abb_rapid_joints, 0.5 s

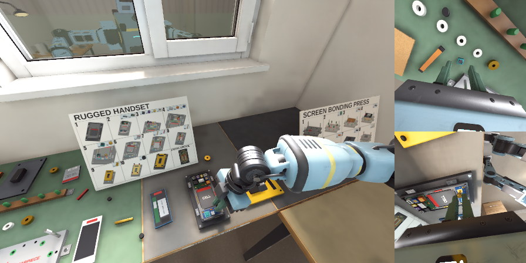R joints 106 41 -101 122 -97 61 -24, 374 -81 51, -8 33 -94, -97 -25 -1, 10. L joints 97 101 -93 102 89 -69 38, 312 612 46, 0 1 -100, 60 -80 -1, 40. Torso joints 422. Base. Head -3 41. Camera 190 -4 537, 75 -4 -66, -5 -100 0
T_ROB_R: MoveAbsJ [106.3,40.5,-100.6,122.0,-96.7,61.2,-23.9], vmax, fine, tool0;
T_ROB_R: g_MoveTo 10.2;
T_ROB_L: MoveAbsJ [97.4,101.3,-93.2,102.1,88.6,-69.2,37.8], vmax, fine, tool0;
T_ROB_L: g_MoveTo 39.9;
Set_torso [421.6];
Set_base [0.0,0.0,0.0];
Set_head [-2.9,41.2];

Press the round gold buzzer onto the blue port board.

T_ROB_R: MoveAbsJ [105.1,40.1,-101.2,121.4,-98.2,60.4,-23.7], vmax, fine, tool0;
T_ROB_R: g_MoveTo 0.1;
Set_base [0.1,0.0,0.0];
